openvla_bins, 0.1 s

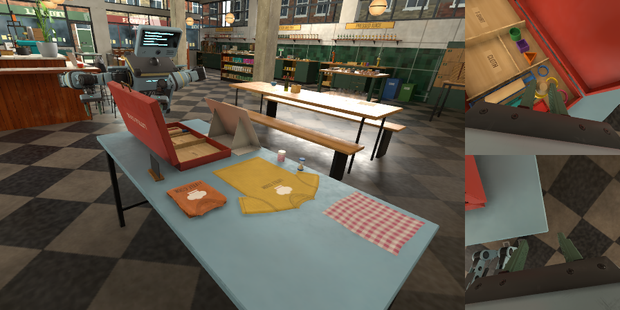R -887 -268 1559, 10 96 25, -74 24 -62, 59. L -497 -274 1597, -7 96 -27, -100 -6 4, 25. Base. Camera 588, 4 -91 -41

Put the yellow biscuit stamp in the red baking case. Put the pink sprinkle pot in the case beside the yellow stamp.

128 128 128 128 128 128 137 117 136 124 127 133 130 25 128 128 128
